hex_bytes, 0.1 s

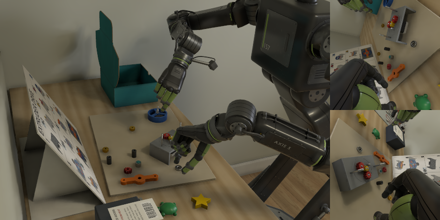R 25 592 1129, -38 92 6, -15 0 -99, 16, tips 15 25 125, 15 69 126, 6 44 74, -10 40 66, -21 39 59. L 71 599 815, -45 87 -22, 42 -1 -91, 16, tips 15 -25 124, 15 -69 125, 6 -43 74, -10 -40 66, -21 -39 60. Base. Camera 1529, 2 48 88, 100 -5 0

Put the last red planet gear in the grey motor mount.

7C46D48097B17A8756D518008008008008008008008008008008008008008008007C370186779982674FCC9800800800800800800800800800800800800800800800800800800
